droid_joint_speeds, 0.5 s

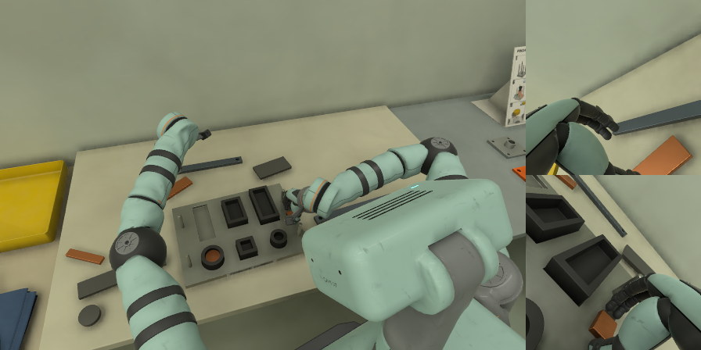R joints 92 60 -78 128 84 -105 132, 490 -123 886, 0 0 -100, 99 -13 0, 36, tips 13 15 105, 18 64 106, 3 63 105. L joints 100 31 -63 48 81 -95 89, 741 134 964, 0 0 -100, -92 -38 1, 51, tips 12 -7 105, 18 -71 105, 3 -71 105. Torso joints 171. Base. Camera 76 205 1583, 60 -34 -72, -46 -89 3

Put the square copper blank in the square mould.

[0.00, 0.00, 0.00, 0.01, 0.00, 0.00, 0.00, 0.92, 0.004, 0.035, -0.010, 0.000, -0.023, -0.006, 0.000, -0.012, -0.004, -0.13, -0.02, -0.13, 0.04, -0.10, 0.21, 0.04, 0.41, 0.001, 0.000, 0.000, 0.000, 0.001, 0.000, 0.002, 0.002, 0.000, -0.001, 0.000, 0.000, 0.000]
